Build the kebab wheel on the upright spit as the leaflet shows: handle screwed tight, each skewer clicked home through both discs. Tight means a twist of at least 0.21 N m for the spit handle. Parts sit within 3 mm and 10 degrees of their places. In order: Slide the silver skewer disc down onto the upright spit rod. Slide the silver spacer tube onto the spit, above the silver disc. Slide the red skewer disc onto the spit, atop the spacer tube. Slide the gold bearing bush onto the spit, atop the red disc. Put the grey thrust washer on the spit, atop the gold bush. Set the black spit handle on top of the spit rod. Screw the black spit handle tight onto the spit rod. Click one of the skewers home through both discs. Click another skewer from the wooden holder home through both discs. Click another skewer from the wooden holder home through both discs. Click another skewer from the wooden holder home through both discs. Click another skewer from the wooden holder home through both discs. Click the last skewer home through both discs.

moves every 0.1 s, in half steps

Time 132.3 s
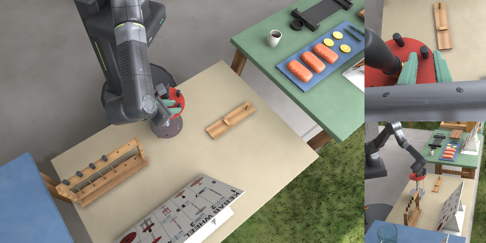C563 R500680359562566543557500418024e465583408

R455450465500524500500
R451450462498530502500
R453454463498534502500
R457458465500536502500
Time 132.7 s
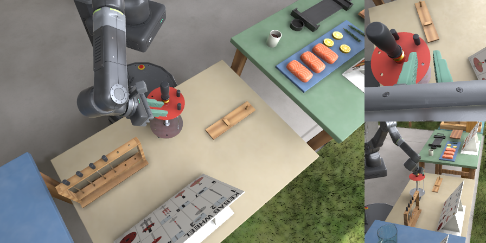C563 R490669350570567527536500407024e456578412

R459464465500536502500
R461468466498536502500
R458470467498536502500
R458474467500536502500
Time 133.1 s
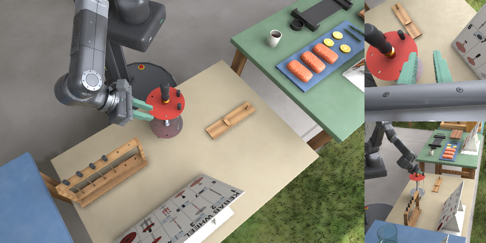C563 R481663343573568507509500400024e450573417

R458476467500536502500
R456482467499536504500
R456484467499536504500
R456490467500536502500
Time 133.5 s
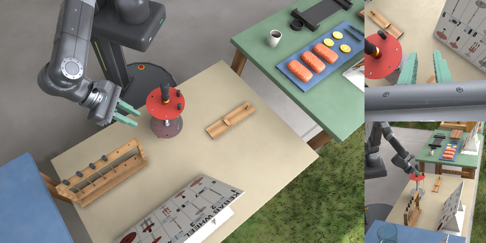C563 R471659335571569487482500402024e446569421

R454496469500536502500
R454504469500536502500
R454512469502536502500
R456524471501536504500
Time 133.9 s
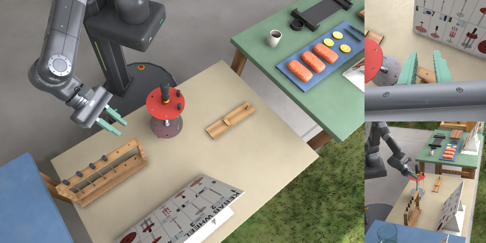C563 R461661327564570469456501410024e443568423

R455534473499538504500
R457540477500536502500
R459546478502536502500
R457552475502536502500
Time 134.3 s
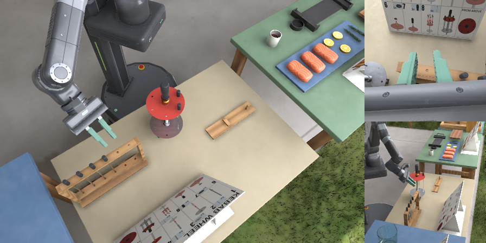C563 R452669322553572455435500424024e441570421

R457558477502536502500
R461568480502534502500
R468574483502530502500
R481566491500520502500
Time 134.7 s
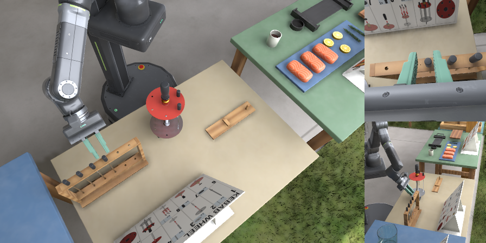C563 R443686317539573444417501444024e440575415

R494554499
R497538504500502502500
R500524502
R502512502
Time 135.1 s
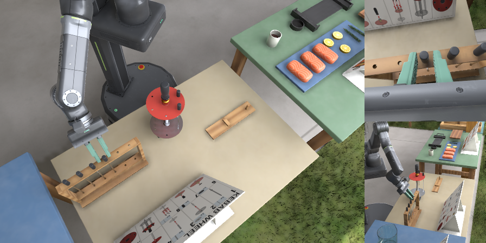C563 R442694317537573443416500446024e439580411

hold
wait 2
R500498502500500500476
hold
hold
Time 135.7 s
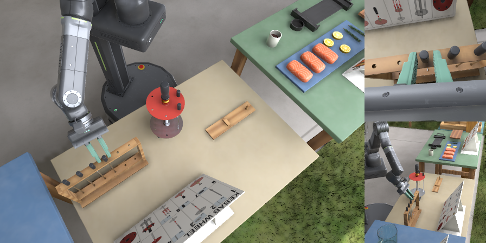C563 R442694317537573443416500446016e439580411

hold
hold
hold
R502488502
R502468502
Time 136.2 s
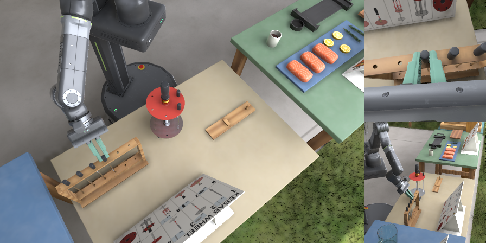C563 R442692317537573443416500445012e439580411

R502442502
R500418502
R500402502
R502396502
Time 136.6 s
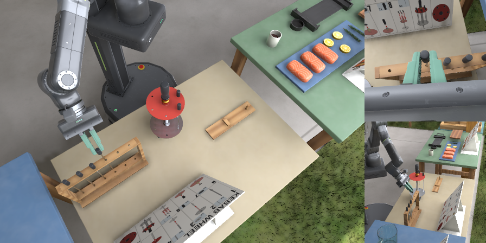C563 R442674317537573443416500446012e441571419

R502394500
R500392500
R500392502
R501392504
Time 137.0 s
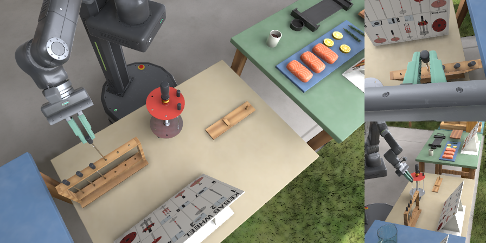C563 R442650317537573443416500445012e443563429

R511394508500492500500
R524400518500484500500
R542412531500476500500
R562430546500468500500
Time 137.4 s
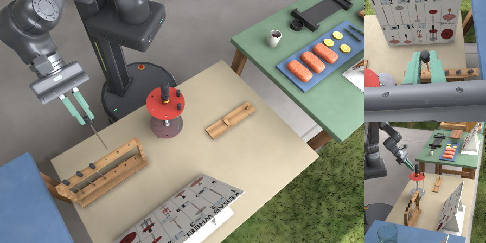C563 R447632321543573447423500437012e445557438

R573452553500464500500
R577470556500462498500
R577484556500462498500
R574492558500462500500
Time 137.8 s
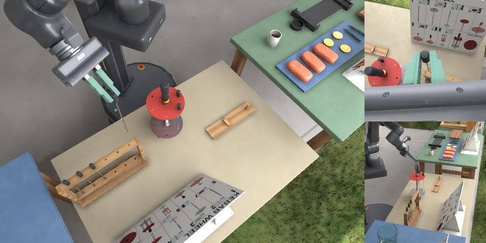C563 R465624334557573463446500416012e448554444

R574498558500462500500
R574500558500462498500
R574506560500462498500
R576512560500462500500
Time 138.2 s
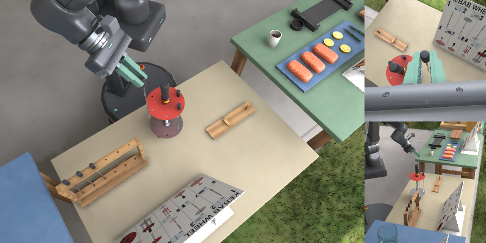C563 R482625346565573480472499404012e451553447

R569522555500466500500
R556534545502474500500
R536536530502482500500
R516534515
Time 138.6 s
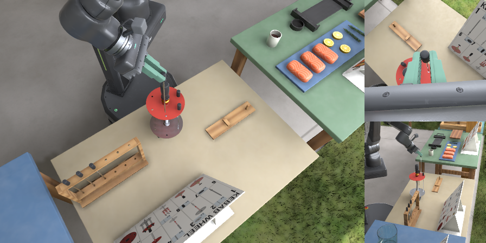C563 R492631354567573492488500401012e455553446

R503524507
hold
hold
R500498502
hold
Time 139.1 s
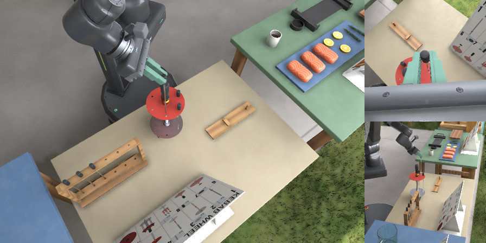C563 R492634355568573493489500401012e455553445

R500506502
R500514500
R500522500
R500526502
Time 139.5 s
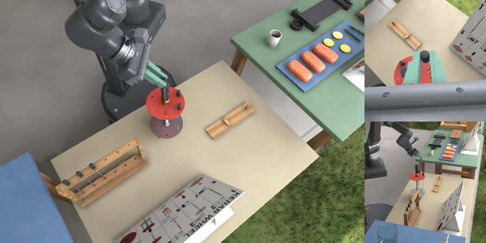C563 R492638354568573493489500401012e455554444

R500540502
R500560502
R500580502
R500590502
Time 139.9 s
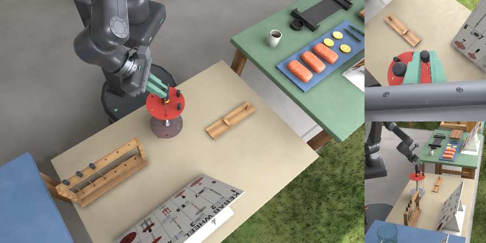C563 R492653354568573493489500401012e456557438

R500594502
R500596502
R502586502
R500570502
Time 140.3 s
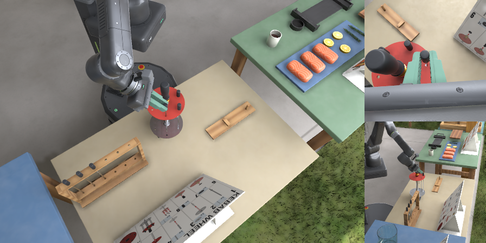C563 R492673354568573493489500401012e457564428

R500552502
R500538502
R499530504
R499528504
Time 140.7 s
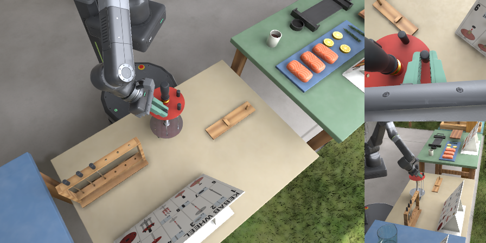C563 R492681354567574493489500401012e457568422

R500526502
R500524502
R500516502
R499508504
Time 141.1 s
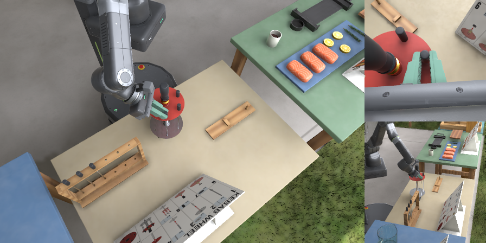C563 R492684354568573492489500401012e457570420

R501502504500498502500
R501496504
R501492504
hold
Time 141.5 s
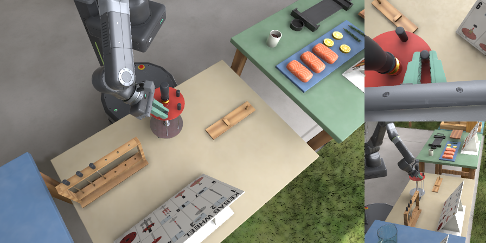C563 R492684354568573493490500401012e457570421

hold
hold
R498492502500500500511
hold
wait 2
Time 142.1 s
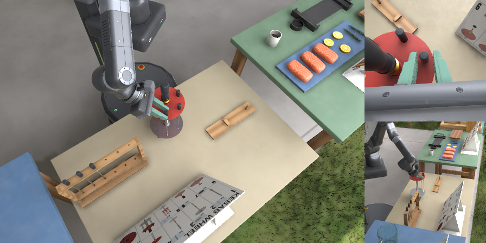C563 R492683354568573493490499401023e457569421

hold
R500502502
hold
hold
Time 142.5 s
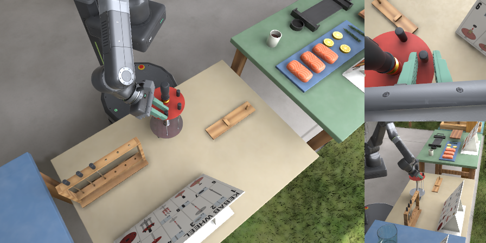C563 R492684354568573493490500401023e457569421

hold
R485484504
R467466505500502500500
R445448500500514500500
R429442489500526500500
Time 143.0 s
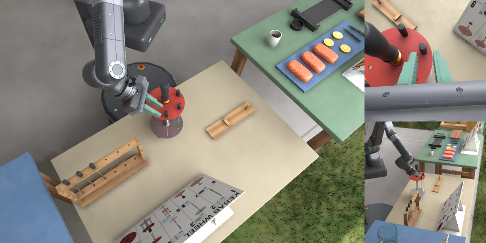C563 R487679354567573491488500401023e453566425

R421450474500532500500
R419466460500536500500
R423484448500538500500
R428496443500538500500
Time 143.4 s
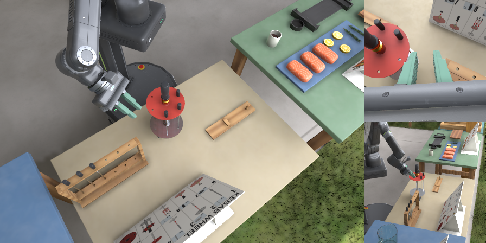C563 R470670347563573475463500407023e446562430

R430506439500538502500
R431512433500540502500
R434520429500540502500
R432524427500538502500
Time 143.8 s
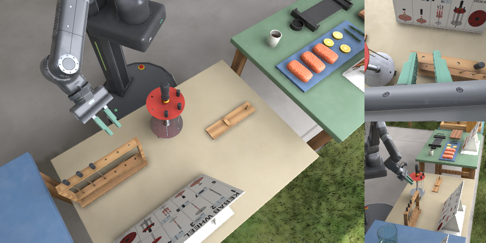C563 R454671333553574458437500422023e442566425

R430532425500538502500
R430540425500536500500
R439548434500532500500
R451554448500524502500
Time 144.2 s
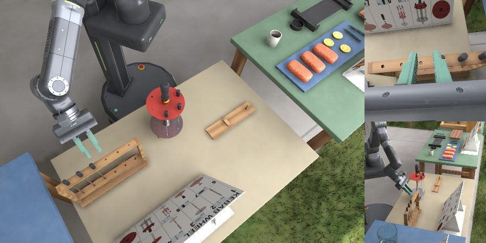C563 R437681314538574445417501444023e438576415

R472556472498514502500
R491554491498508502500
R500542500
R502528500
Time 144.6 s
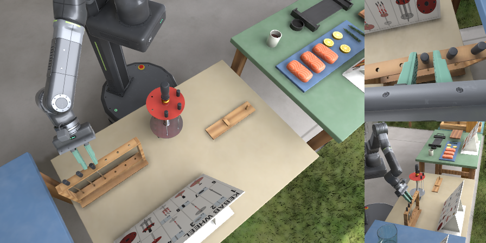C563 R433692310533574442413500450023e436583409

R502514502
hold
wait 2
R500500502500500500476
hold
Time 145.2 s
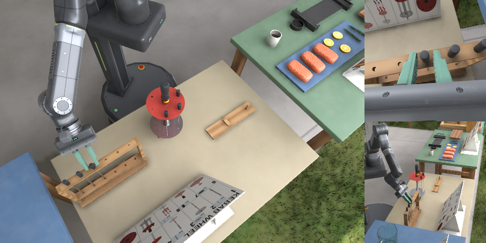C563 R433694310533574442413500450023e436584408

hold
hold
hold
hold
R502488500
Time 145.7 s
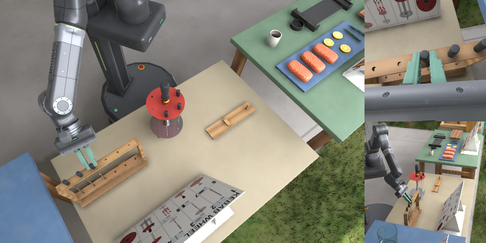C563 R433694310533574442413500450012e436584408

R502468500
R500442502
R499420504
R502404502
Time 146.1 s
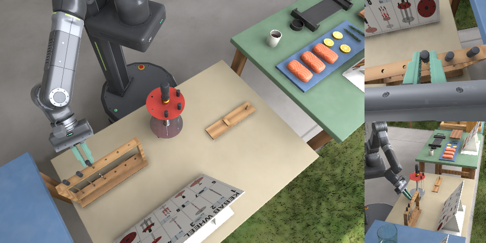C563 R433683310533574442413500450012e437578413

R502398502
R502396502
R500394500
R500394500
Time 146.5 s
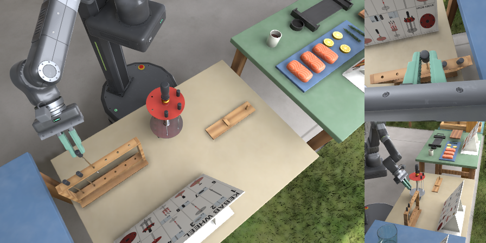C563 R433660310533574442413500450012e439569422

R502394502
R509398509500498500500
R517406521
R531422539500494500500
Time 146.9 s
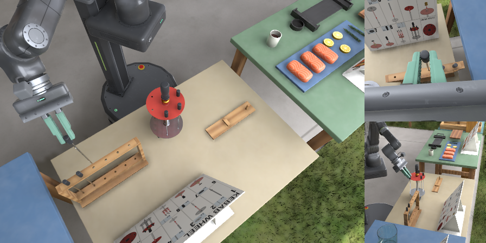C563 R435638312534574442414500450012e441562431

R548440560500492500500
R559456576500490500500
R564470582500488500500
R566484583500486500500
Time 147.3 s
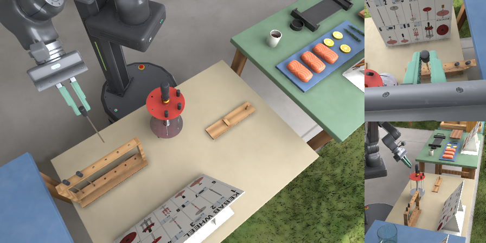C563 R445628325537574444417499444012e446553446

R568492583500486500500
R568498585502486498500
R568500585502484500500
R566504585500484500500
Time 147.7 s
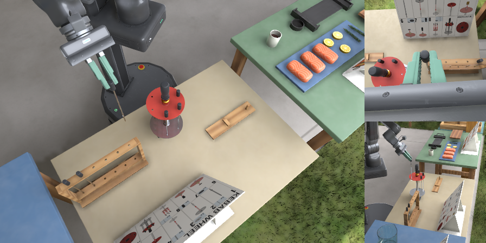C563 R462627345543574449424500435012e450547461

R568506585500482500500
R568506585500482500500
R568506587500482500500
R566506585502480498500
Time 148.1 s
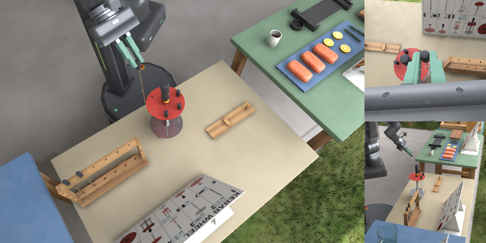C563 R476629364549574454433499426012e452544475

R563508580502480498500
R556512571500482500500
R544512557500484500500
R529514537500490500500
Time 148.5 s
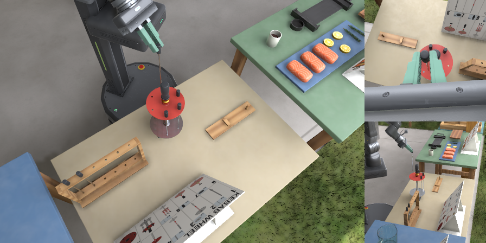C563 R487631378555574461443499418012e452543484

R513518518
R505516507
R500508502
hold
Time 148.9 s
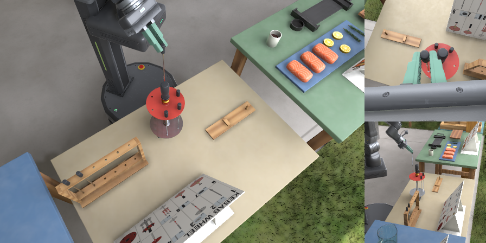C563 R490634382556574463445499416012e452543484

hold
hold
R502504502
R501508504
R499514504
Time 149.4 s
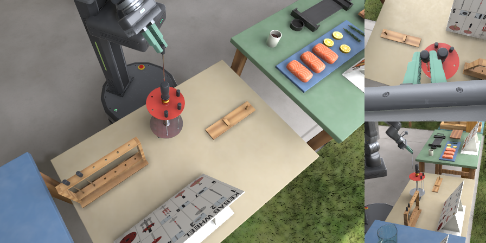C563 R490635382556574463445499416012e452543484

R499520504
R502528502
R502540500
R500560500
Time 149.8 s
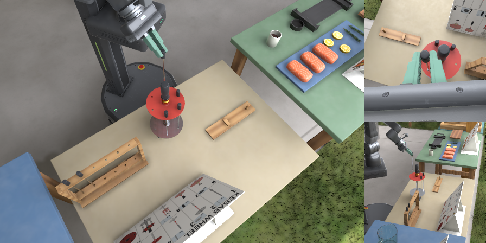C563 R490642382556574463445499416012e453544480

R500578500
R500588500502500498500
R500590500
R500590502
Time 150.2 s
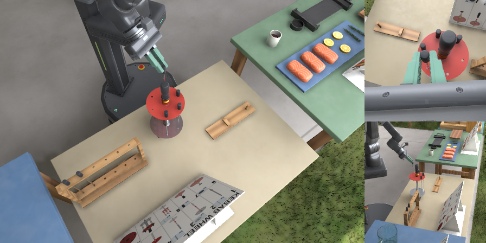C563 R490661382556574464445501416012e455546465

R500586502
R500572502
R500554502
R499538504
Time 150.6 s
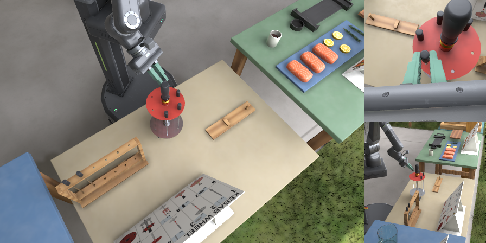C563 R490677381556574464445501416012e457551450

R499528504
R500526502
R500526502
R502526502
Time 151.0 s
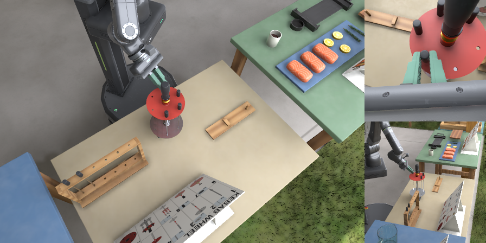C563 R490684382556574464445501416012e457554444

R502522502
R502512502
R502504500
R502498498
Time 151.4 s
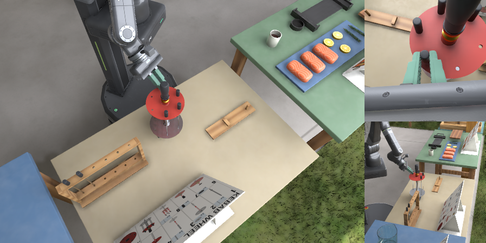C563 R490684382557573463445500416013e456555442

R502492500
R502492502
hold
hold
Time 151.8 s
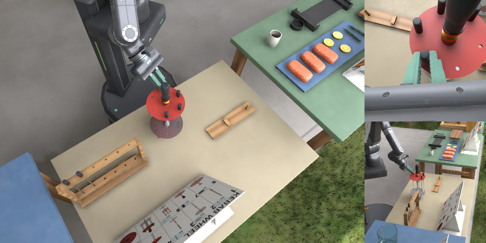C563 R490684381556574464445501416013e457555443

hold
R499492504500498500511
hold
hold
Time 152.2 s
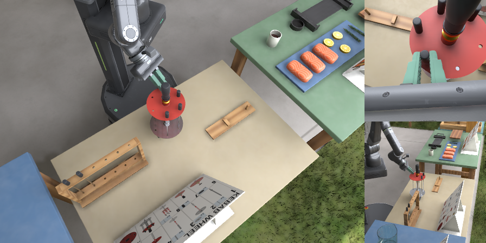C563 R490684381556575464446500416016e457555443

hold
R497498504
hold
hold
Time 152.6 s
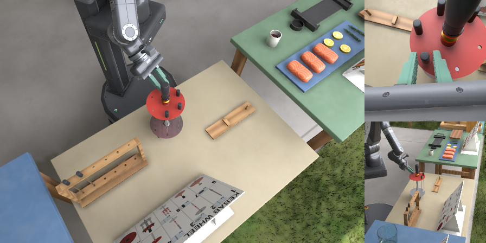C563 R490683382556574464446501416024e457554444

hold
R491484509
R478470515500502500500
R464462511500506500500
R456464497500510500500
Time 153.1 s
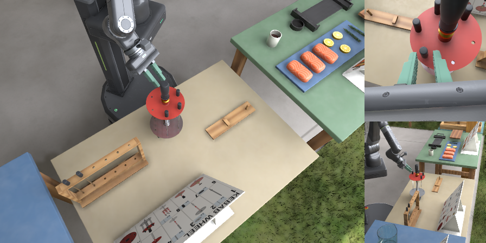C563 R485678383556574463444501417024e454551450

R444470471500516500500
R435478446500520500500
R432488427500520500500
R433496419500520502500
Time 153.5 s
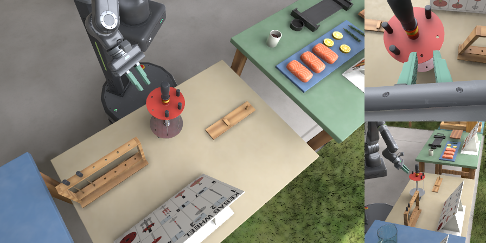C563 R471673372551574456434501425024e450551450

R436500418498520502500
R438502416498520500500
R440504416500518500500
R442504414500516502500
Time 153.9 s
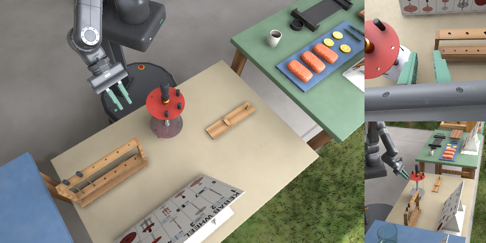C563 R457674353544574449424501436024e446556440

R442506414498514502500
R442508414498514502500
R442510414500514502500
R444510415500512500500
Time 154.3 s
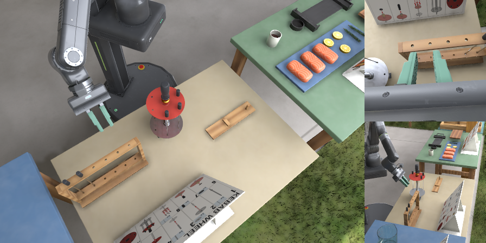C563 R444676334538575445417500444024e442564428

R444512415498512500500
R444516415498512502500
R446520417498510502500
R449524422498510500500
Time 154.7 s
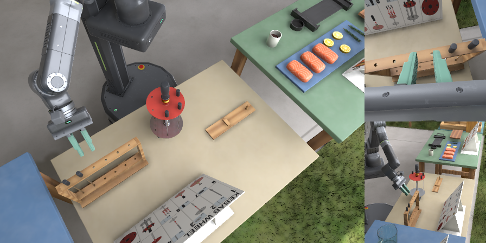C563 R433679317533575442413500450024e437574416

R457532435500508500500
R469538453500506500500
R483542475
R497542493
